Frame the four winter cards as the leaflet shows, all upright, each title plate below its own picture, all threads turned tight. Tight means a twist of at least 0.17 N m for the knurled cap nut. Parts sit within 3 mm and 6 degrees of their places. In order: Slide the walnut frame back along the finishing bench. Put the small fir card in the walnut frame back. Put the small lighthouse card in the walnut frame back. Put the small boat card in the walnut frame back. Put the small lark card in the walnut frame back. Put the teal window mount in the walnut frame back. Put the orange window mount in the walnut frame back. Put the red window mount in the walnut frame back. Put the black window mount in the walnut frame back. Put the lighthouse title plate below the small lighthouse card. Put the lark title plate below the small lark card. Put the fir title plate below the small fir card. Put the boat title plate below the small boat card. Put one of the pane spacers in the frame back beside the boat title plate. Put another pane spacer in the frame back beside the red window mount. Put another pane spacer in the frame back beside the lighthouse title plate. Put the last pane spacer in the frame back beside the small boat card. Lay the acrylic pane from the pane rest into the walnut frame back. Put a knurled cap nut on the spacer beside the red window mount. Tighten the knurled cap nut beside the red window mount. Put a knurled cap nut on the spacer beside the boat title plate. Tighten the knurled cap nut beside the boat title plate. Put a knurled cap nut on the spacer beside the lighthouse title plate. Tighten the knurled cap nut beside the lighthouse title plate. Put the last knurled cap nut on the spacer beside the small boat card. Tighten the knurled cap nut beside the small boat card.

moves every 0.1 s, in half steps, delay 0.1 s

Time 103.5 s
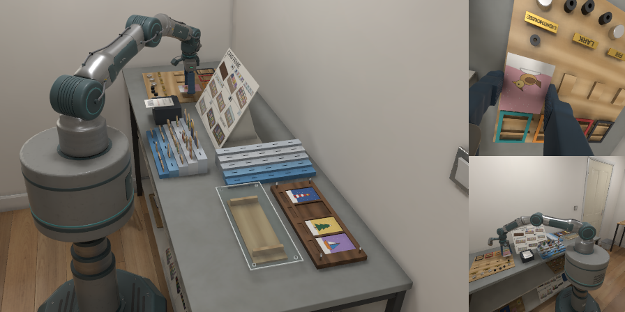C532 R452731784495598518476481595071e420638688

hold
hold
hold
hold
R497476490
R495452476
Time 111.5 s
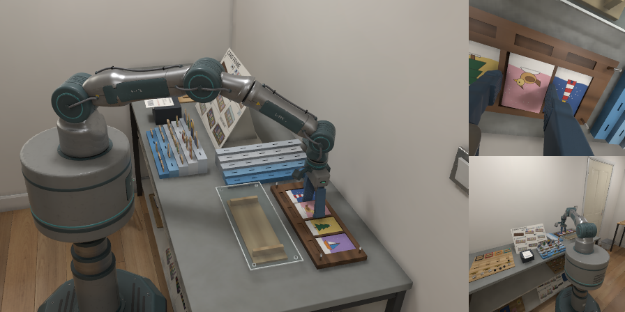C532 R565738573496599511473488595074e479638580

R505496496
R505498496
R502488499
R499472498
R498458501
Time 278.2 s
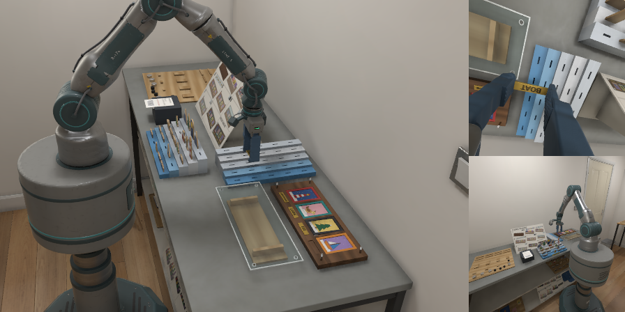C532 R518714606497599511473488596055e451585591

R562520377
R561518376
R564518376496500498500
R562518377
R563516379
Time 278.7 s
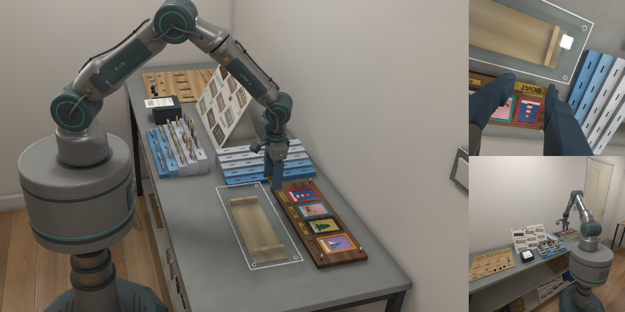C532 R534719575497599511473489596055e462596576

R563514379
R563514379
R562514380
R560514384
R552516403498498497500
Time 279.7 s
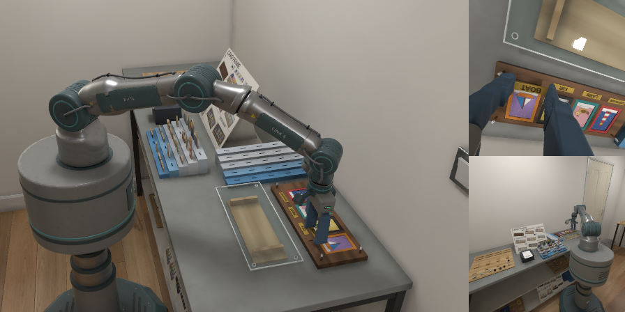C532 R560729527497600509472490595055e477634550

R499504498
R498500501
hold
hold
hold
hold
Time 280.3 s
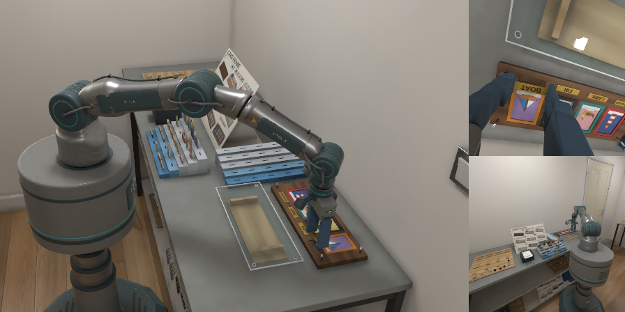C532 R561731526498600509472491596055e477635550

hold
R496494505
hold
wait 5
R493512508498502501500
R491524512498504501500
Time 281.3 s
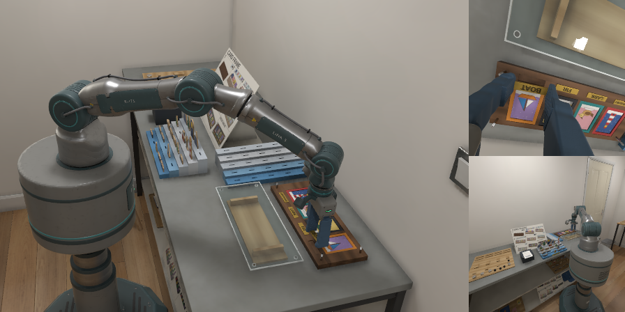C532 R561730526498600509472491596055e477634550

R493530510
R496522505
R497518502
R497512502
hold
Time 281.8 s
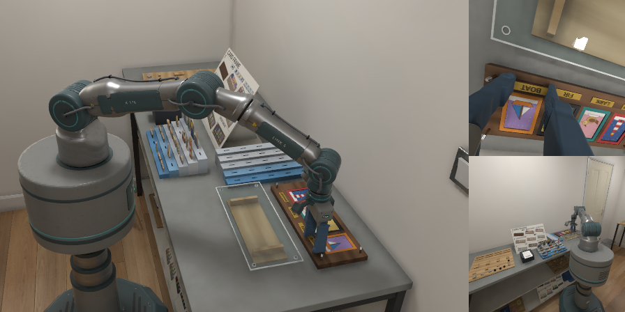C532 R560737528497600508474491596055e478636551

hold
hold
R498498501500500500503
hold
hold
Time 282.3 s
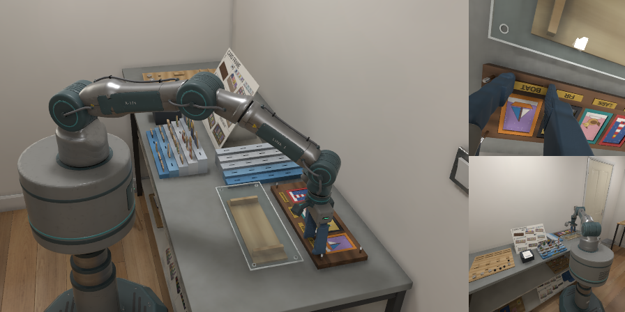C532 R560738528497600508474491596057e478637551

hold
R497496500
R500496497
R502496496
R503496498
R500488500
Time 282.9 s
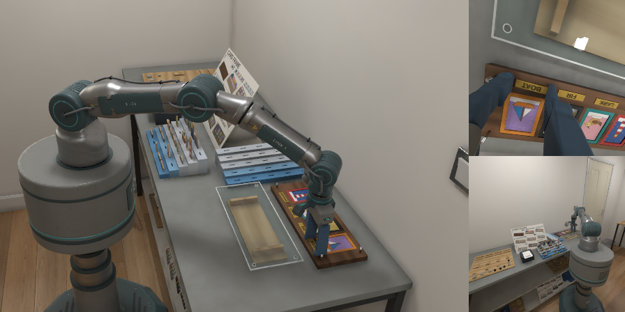C532 R561738527497600508474491596058e478638551

R498472501
R498458501
R498458501
R497468502
R496480501
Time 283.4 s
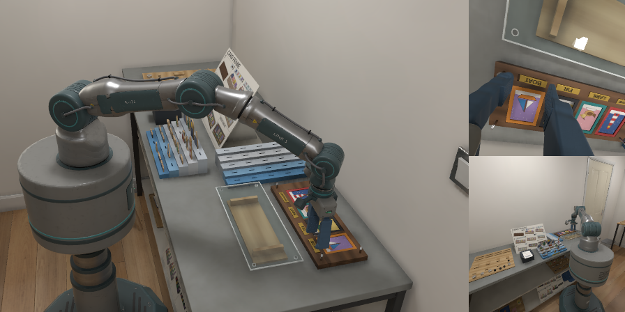C532 R561731527497600508474491596058e478635551

R497486502
hold
hold
hold
R494510502500500500497
R492524503
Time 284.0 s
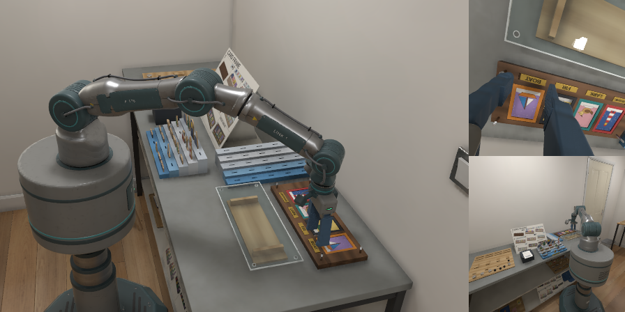C532 R561729527497600508474491596058e477634551

R491530504
R494526505
R495520504
R497516502
R498508497
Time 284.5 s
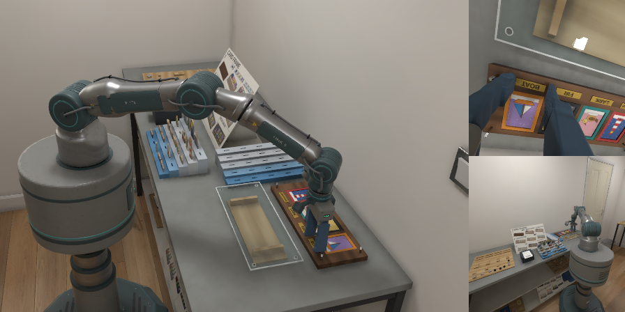C532 R560736527497600508474491596055e478637551

R500500493
R498496491
R500494493
R498480497
R497464500
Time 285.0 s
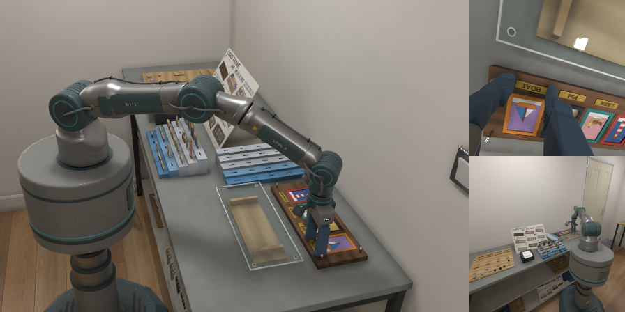C532 R561737526497600509474491596055e478639550

R497456502
R498462501
R497474502
R498482501
hold
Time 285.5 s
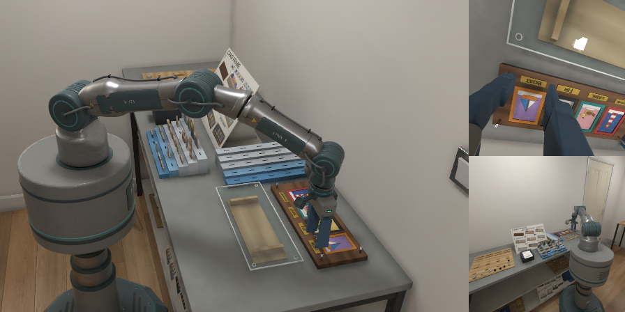C532 R561729525497600508474491596055e477634550

hold
hold
hold
R491476514
R484456532499502498467
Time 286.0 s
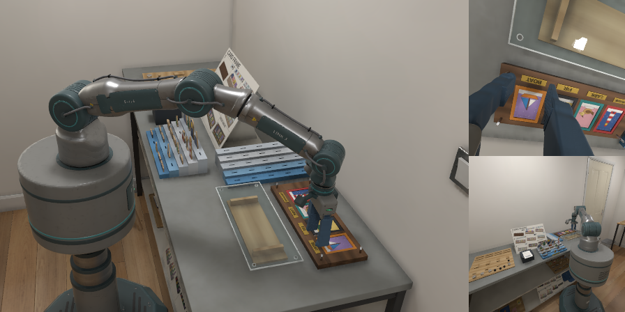C532 R561728525497600508474491596055e477634550

R474436568499508498500
R461436600500514500500
R454440621503516500500
R447448626503516500500
R446456627503516500500
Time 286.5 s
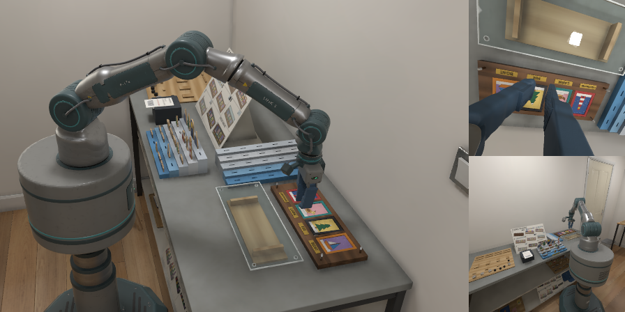C532 R553715546499600509483491598022e471612560

R445458630501516502500
R444462631502516503500
R444466631504516502500
R443470629503516500500
R443470629503516500500
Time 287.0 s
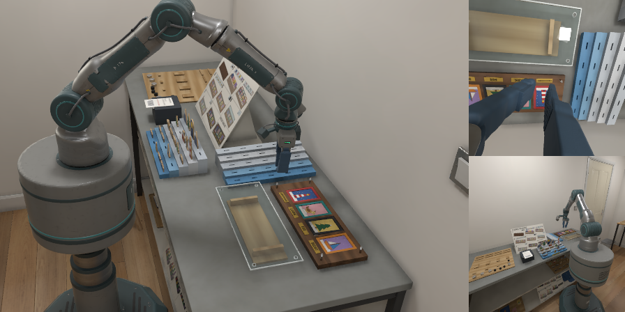C532 R539706578500599510497490599022e459593576

R441472630503514500500
R440474629503514500500
R438476630503514500500
R439478627503516500500
R437480628503516500500
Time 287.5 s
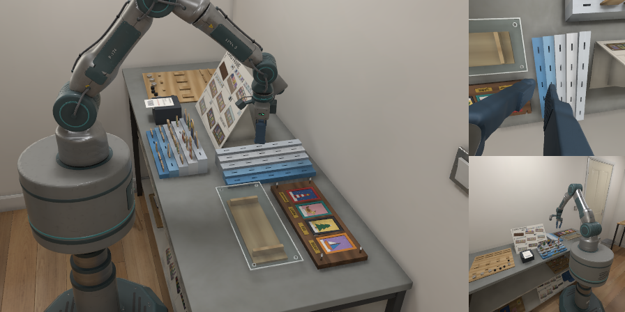C532 R524700611502599511510489599022e447582591

R436482627503516500500
R436484627503514500500
R435486625503514500500
R435488625504514502500
R433490627503514500500
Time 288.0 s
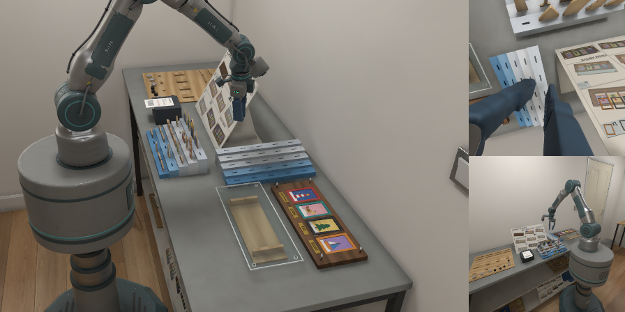C532 R508696643504599512523488596022e436576603

R432492625503514500500
R431494623504514499500
R429496622504516499500
R429498622503514500500
R427502621503514500500
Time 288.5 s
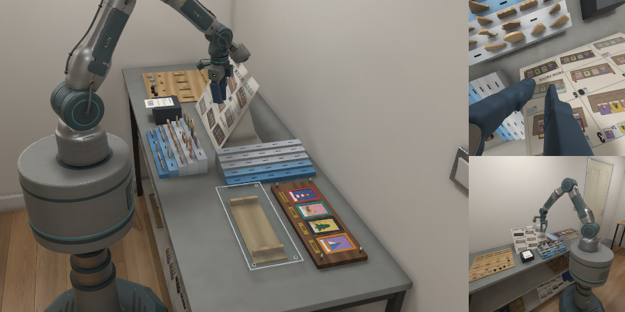C532 R490695674506599513536486592022e427575616

R427504621503514500500
R425508620504514499500
R425508620504514499500
R423514617503514500500
R423514617503514500500
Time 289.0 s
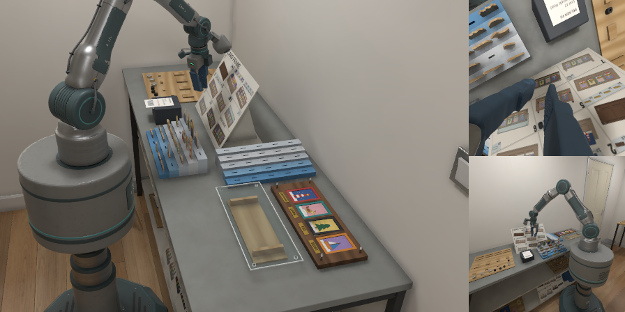C532 R471697705508599513547484587022e421579630

R422520615502514499500
R422522615503514498500
R420526613504514499500
R421528611504514499500
R420534609503514500500
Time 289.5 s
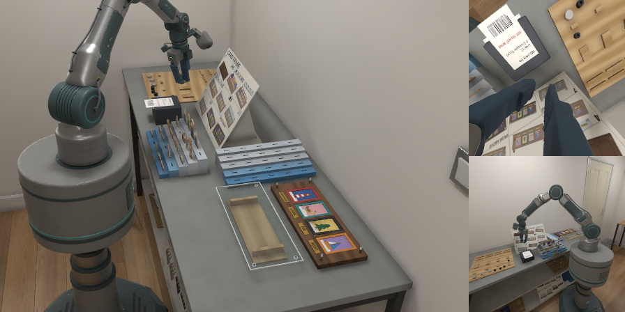C532 R451704734510599513558483580022e414589648

R418538607502514499500
R419544605502514499500
R419548602504512499500
R421556598504512499500
R423562591503512498500
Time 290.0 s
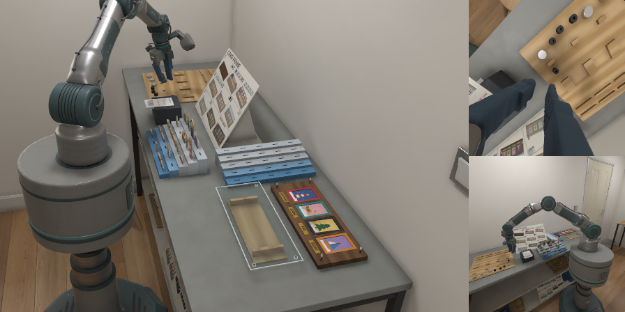C532 R431715761513598513567482572022e405607667

R434564575502510499500
R450558556
R470546533
R482532516503500500500
R490520507
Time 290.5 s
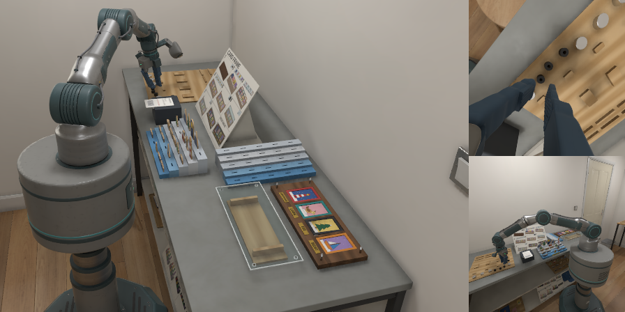C532 R418729776514598512571482568022e398630680

R495512504
hold
R499500498
hold
hold
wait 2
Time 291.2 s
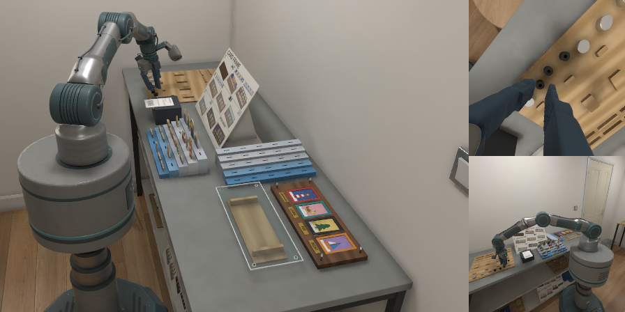C532 R417732777514598513571481568022e398634681

R500496493
hold
R501496494
hold
hold
R498498497
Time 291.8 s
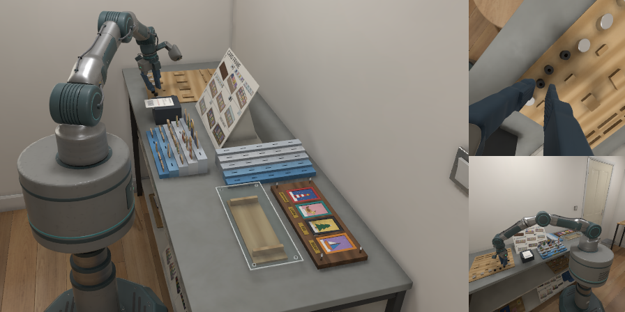C532 R417732777514598513571481568022e398633680

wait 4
R500508500
R501520502
R500528500
R500522500
R498518497
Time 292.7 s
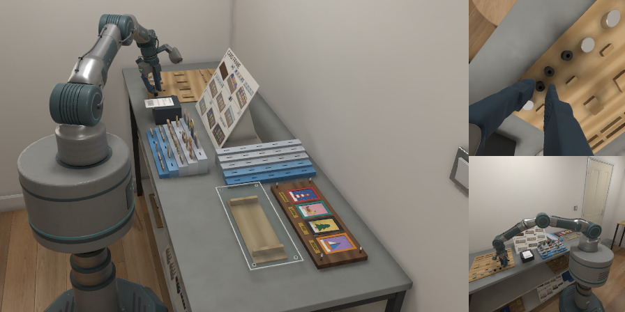C532 R417736777514598513571481568022e398636681

R498514497
R498510497
R498506497
R498502497
hold
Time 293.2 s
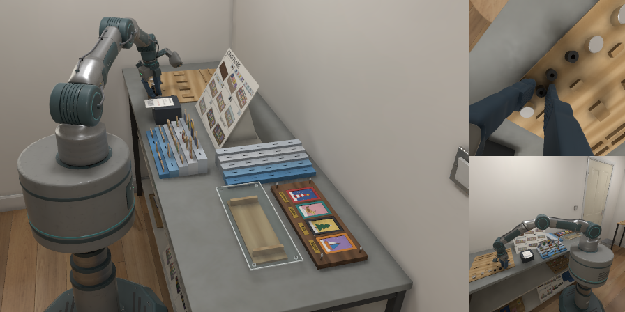C532 R417740777514598513571481568022e398639682

hold
R498498497500500500492
hold
hold
hold
hold
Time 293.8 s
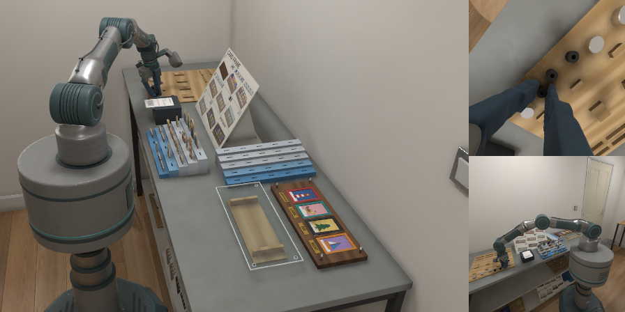C532 R417740777514598513571481568017e398639682

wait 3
R499482498
R499466498
R499458498
R499464496
R499474496
R499482498
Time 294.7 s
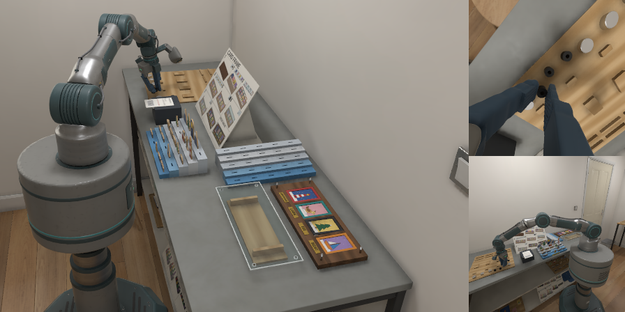C532 R417734777514598513571481568017e398635681

R499490498
hold
hold
R506476488
R516454475502502499500
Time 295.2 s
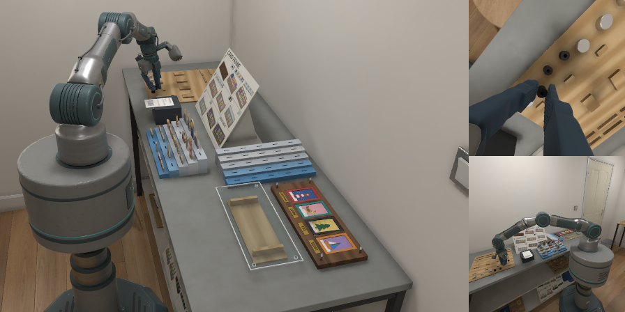C532 R417732777514598513571481568017e398634681

R538434451502510499500
R557432424500518500500
R571436405500522500500
R577444396498524501500
R576456392498524501500
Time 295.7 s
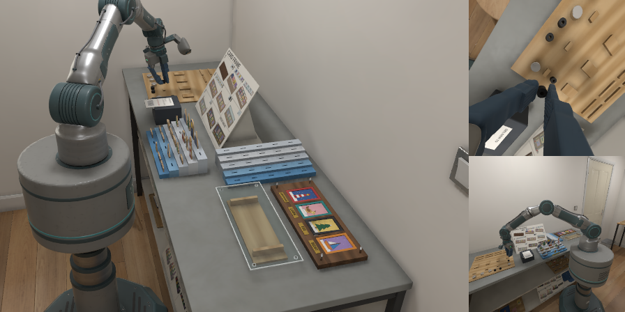C532 R430718761515598512578480559017e403614671

R576462389497522500500
R576468385499522498500
R574470383499522498500
R573474381497522500500
R572476383497522500500
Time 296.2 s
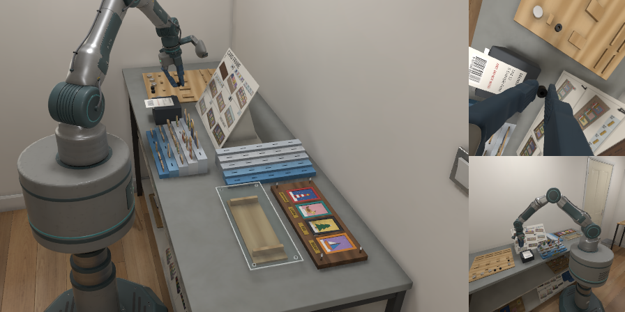C532 R450710734517598509588480543017e411594655

R572480383497520500500
R572482380497520500500
R572484380497520500500
R569486379499520498500
R569488379499520498500
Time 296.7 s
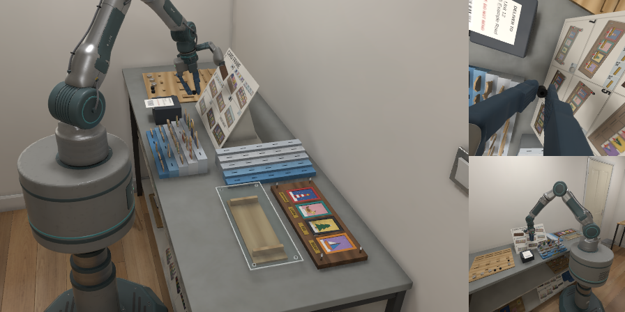C532 R468706705518598506595481526017e418583639

R568488378499520498500
R568490378498520501500
R565492378498520501500
R565494378499520498500
R565494378499520498500
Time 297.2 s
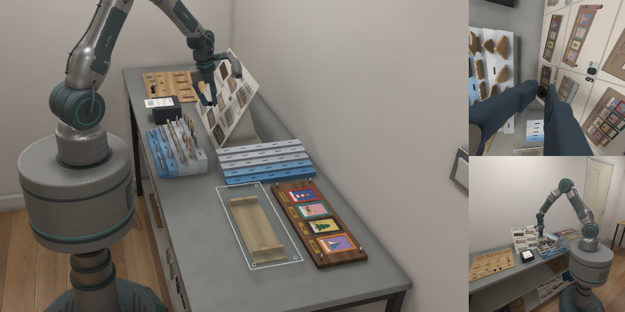C532 R488704671518598502598481508017e424576621

R564496376499520498500
R565498375497518500500
R563498374497518500500
R564498376499520498500
R563500374499520498500
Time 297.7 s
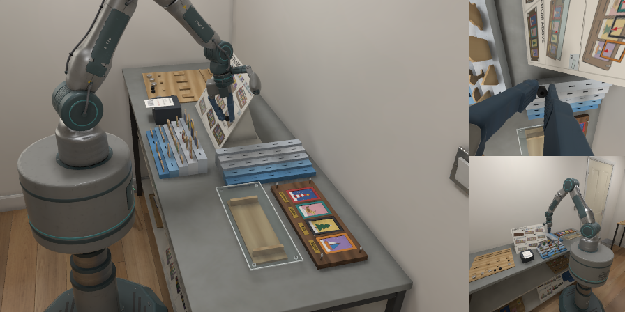C532 R502704644518598500598482494017e430575610

R563502374499518498500
R563504374497518500500
R563504374497518500500
R560506374499520498500
R560506374499520498500
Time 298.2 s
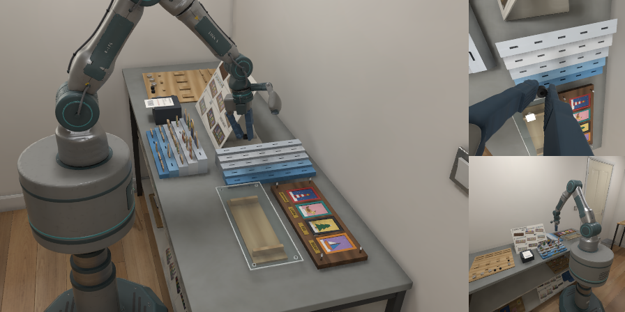C532 R518705612518598497596482478017e438577598

R559506372499518498500
R560508374497518500500
R560510374496518498500
R558512375496518498500
R557512374499518498500
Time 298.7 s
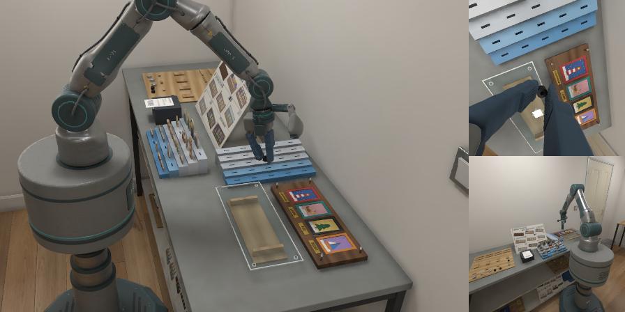C532 R533707581517598493591482463017e448582585

R556512372499520498500
R556514372499520498500
R555518375499518498500
R555520375499518498500
R554522373497520500500
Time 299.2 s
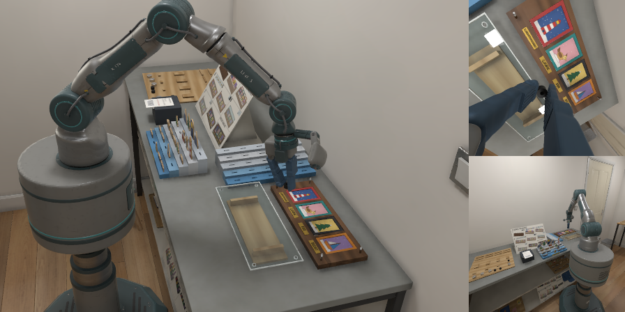C532 R547711549516598491584482449017e458593571

R553522374497520500500
R551526376498518497500
R551532378498518497500
R547536384499518498500
R540538404497514500500
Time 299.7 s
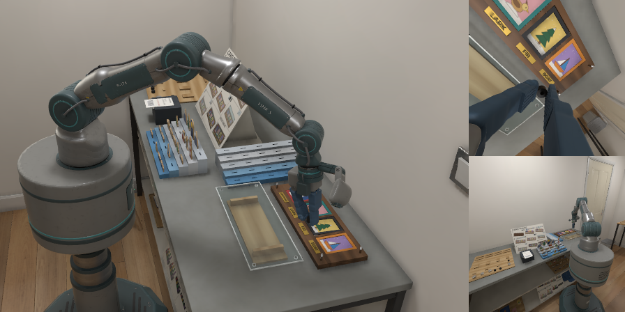C532 R560719518514598488574482435017e469612555

R530538427499510498500
R519534455498504497500
R508528474
R504518489
R502510496
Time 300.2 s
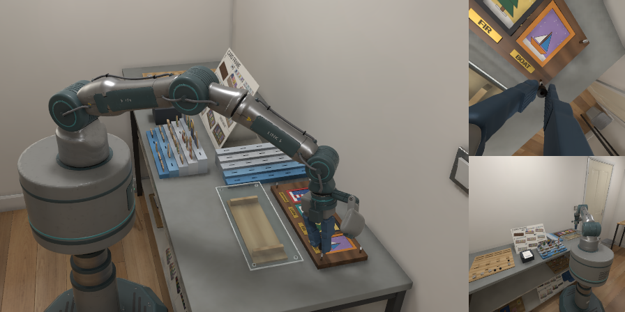C532 R566728503514598487570481431017e475632546

R500504500
R498500501
hold
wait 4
R496496505
R495496506
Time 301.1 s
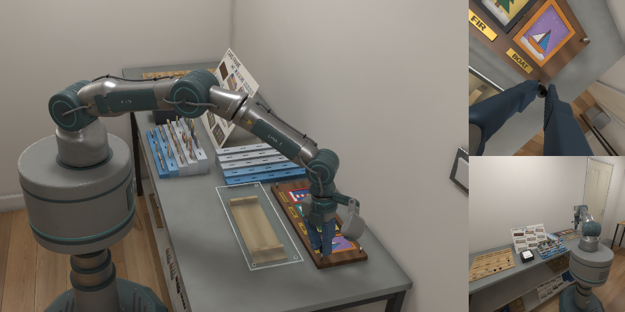C532 R567729503514598487570481431017e475633546

hold
hold
hold
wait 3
R495488514
R492482526
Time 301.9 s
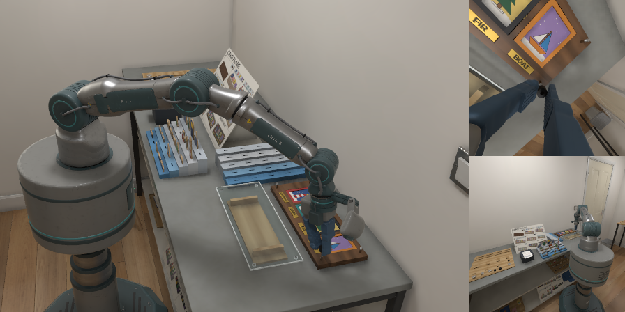C532 R566729504514598487570481431017e475631546

R489484536
R488498537
R490508530
R493512520
R494510512
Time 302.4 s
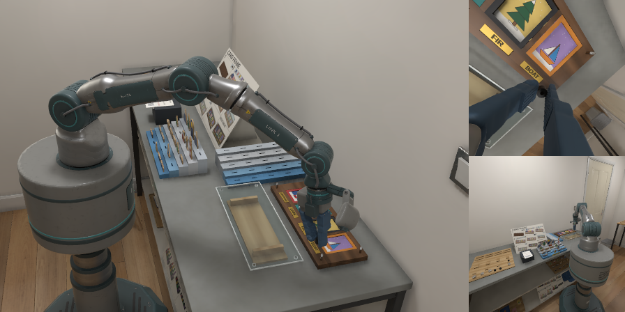C532 R565728511514598487570481432017e474626550

R496504508
R496500505
hold
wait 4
R501486492
R504474482
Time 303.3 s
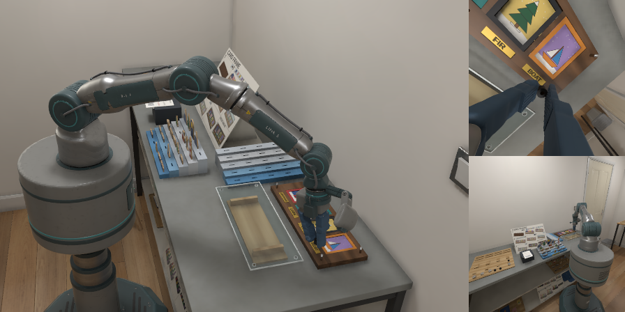C532 R564730512514598487570481431017e474626550

R507476470
R509490466
R508504471
R504508482
R500508493
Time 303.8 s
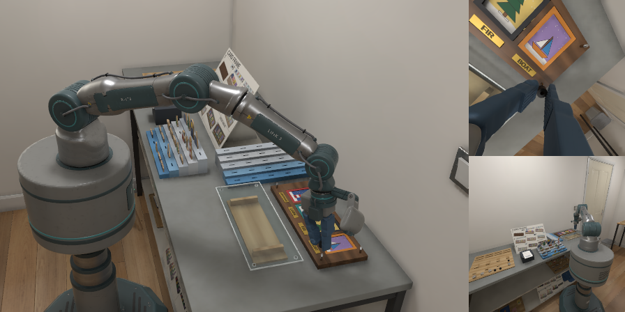C532 R567727505514598487570481431017e475631547

R499504496
hold
hold
hold
hold
hold
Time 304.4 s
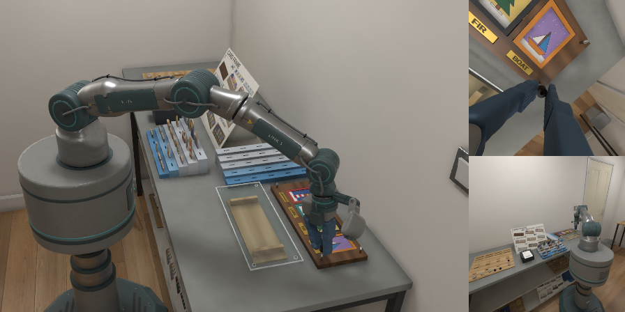C532 R567729503514598487570481431017e475633546

hold
R497506502
R497514502
R497516502
R497512502
R497506502
R497504502
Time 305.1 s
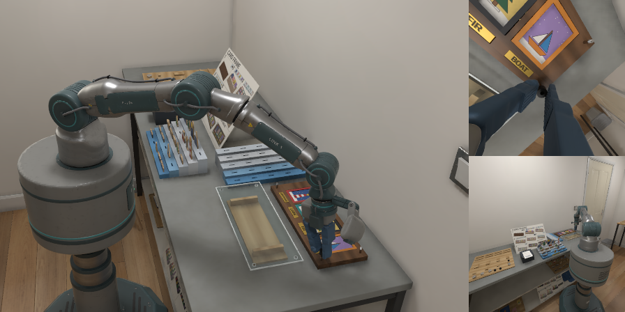C532 R567732504514598487570481431017e475635546

R498500501
hold
hold
hold
R496508501
R497516502
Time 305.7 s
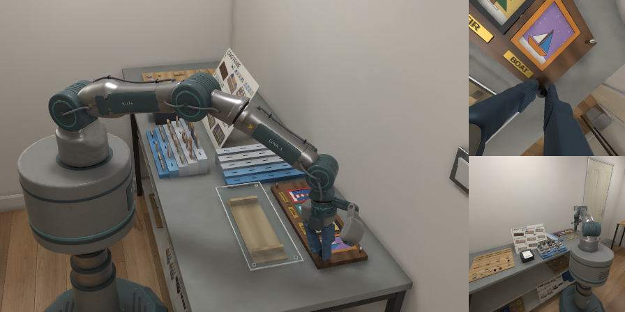C532 R567733504514598487570481431017e476635546

R497520502
R498512501
hold
hold
R497496502
